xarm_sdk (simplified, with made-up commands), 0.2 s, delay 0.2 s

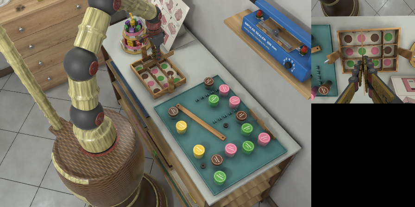R 586 98 1004, 0 -1 -100, 37 93 -1, 2. Base. Camera -272 -652 2199, 42 40 -82, 60 -80 -8
arm.set_servo_cartesian([586.3, 97.6, 1004.2, -179.3, 0.1, 158.0])
arm.set_gripper_position(14)
base.move(0.0, 0.0, 0.0)

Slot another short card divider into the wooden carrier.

arm.set_servo_cartesian([592.3, 123.5, 939.5, -179.9, 0.2, 158.0])
arm.set_gripper_position(0)
